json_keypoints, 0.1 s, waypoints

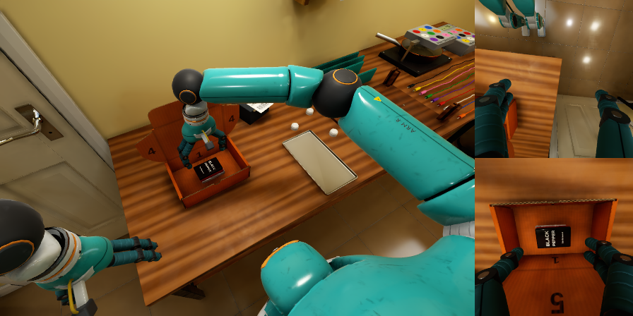R 536 -12 122, -1 1 -100, 4 100 1, 96, tips 0 -57 146, 12 56 147, -12 56 147. L 331 269 193, -1 0 -100, 1 100 0, 126, tips 0 75 146, 12 -74 147, -12 -74 147. Base. Camera 164 101 631, 49 -30 -82, -54 -84 -1
{"right": {"points": [536.9, -13.2, 242.5, 533.5, -70.2, 122.1, 538.3, 45.5, 122.9], "thumb": [0.0, -57.1, 145.8], "index": [11.5, 55.9, 146.8], "middle": [-11.5, 55.8, 146.7]}, "left": {"points": [332.9, 269.1, 313.1, 332.5, 341.8, 192.9, 330.5, 195.7, 193.4], "thumb": [0.0, 75.2, 145.7], "index": [11.5, -73.8, 146.6], "middle": [-11.5, -73.6, 146.6]}, "base": [0.0, 0.0, 0.000]}

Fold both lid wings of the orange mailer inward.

{"right": {"points": [537.0, -13.6, 243.8, 533.8, -69.4, 123.4, 538.5, 44.0, 124.2], "thumb": [0.0, -53.6, 145.8], "index": [11.5, 54.1, 146.8], "middle": [-11.5, 53.9, 146.7]}, "left": {"points": [333.0, 269.1, 314.3, 332.7, 341.8, 194.1, 330.7, 195.7, 194.5], "thumb": [0.0, 73.1, 145.7], "index": [11.5, -72.0, 146.5], "middle": [-11.5, -71.8, 146.5]}, "base": [-0.3, 0.0, 0.000]}
